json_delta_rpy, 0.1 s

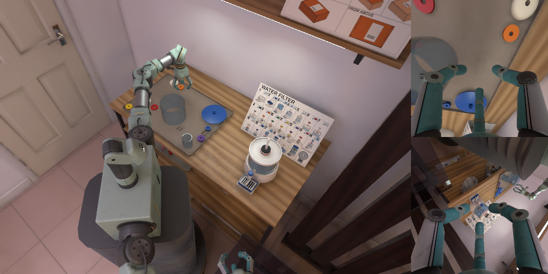R 356 -256 296, -1 77 -64, -1 64 77, 40, tips 0 -28 147, 24 14 147, -24 14 147. L 212 788 131, 0 1 -100, -1 100 1, 54, tips 0 35 147, 30 -17 146, -31 -18 147. Base. Camera 258 -439 1268, 4 59 -81, 100 -9 -2

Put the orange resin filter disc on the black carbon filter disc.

{"right": {"position": {"x": -0.3, "y": 2.4, "z": 0.7}, "rotation": {"roll": -0.1, "pitch": 0.0, "yaw": 0.0}}, "left": {"position": {"x": -0.3, "y": 1.9, "z": -1.7}, "rotation": {"roll": -0.1, "pitch": 0.0, "yaw": 0.0}}, "base": {"forward": -3.4, "left": 20.8, "turn_left": 0.0}}
